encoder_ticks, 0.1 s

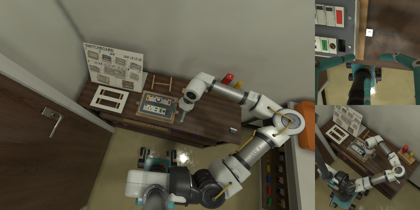R joints 121 48 -109 115 -69 80 5, 426 -115 116, -11 9 -99, -55 -84 -2, 63, tips 0 -38 200, 33 19 200, -33 19 199. Torso joints 237. Base. Camera 162 -1 954, 36 4 -93, 9 -100 0
3420,2599,806,3355,1258,2962,2105,63,0,-38,200,33,19,200,-33,19,199,237,0,0,2048

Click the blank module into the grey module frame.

3456,2723,756,3381,1226,2993,2162,63,0,-38,200,33,19,200,-33,19,199,238,0,0,2048
